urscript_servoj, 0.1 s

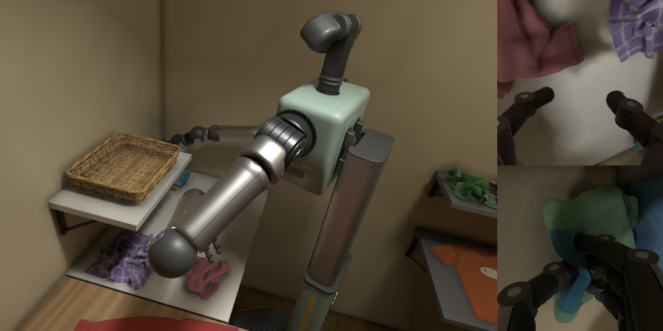R joints 38 13 -37 54 -8 -32 -140, 813 -152 963, 76 10 -64, -63 -8 -77, 3, tips 0 -9 144, 23 4 144, 0 11 148, -23 3 145. L joints 15 67 -61 134 -41 -55 -60, 333 222 954, 35 -11 -93, 94 7 34, 51, tips 0 35 145, 23 -102 129, 0 -33 147, -23 -102 129. Torso joints 934. Base. Camera -196 910 1833, 38 -75 -53, -84 -52 13
servoj([0.6662, 0.2246, -0.6539, 0.9438, -0.1477, -0.5657, -2.4510]) # right
rq_move(250) # right
set_thumb([0.000, -0.009, 0.144]) # right
set_index([0.023, 0.004, 0.144]) # right
set_middle([0.000, 0.011, 0.148]) # right
set_ring([-0.023, 0.003, 0.145]) # right
servoj([0.2652, 1.1702, -1.0681, 2.3410, -0.7089, -0.9585, -1.0505]) # left
rq_move(153) # left
set_thumb([0.000, 0.035, 0.145]) # left
set_index([0.023, -0.102, 0.129]) # left
set_middle([0.000, -0.033, 0.147]) # left
set_ring([-0.023, -0.102, 0.129]) # left
set_torso([0.934])
set_base([0.000, 0.000, 0.0000])

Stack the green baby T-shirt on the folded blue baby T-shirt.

servoj([0.6033, 0.2416, -0.6297, 1.0018, -0.1183, -0.5414, -2.4861]) # right
rq_move(255) # right
set_thumb([0.000, 0.001, 0.139]) # right
set_index([0.023, 0.003, 0.144]) # right
set_middle([0.000, -0.002, 0.143]) # right
set_ring([-0.023, -0.002, 0.143]) # right
servoj([0.2646, 1.1698, -1.0685, 2.3395, -0.7067, -0.9582, -1.0529]) # left
rq_move(152) # left
set_middle([0.000, -0.034, 0.146]) # left
set_base([0.000, 0.000, -0.0001])
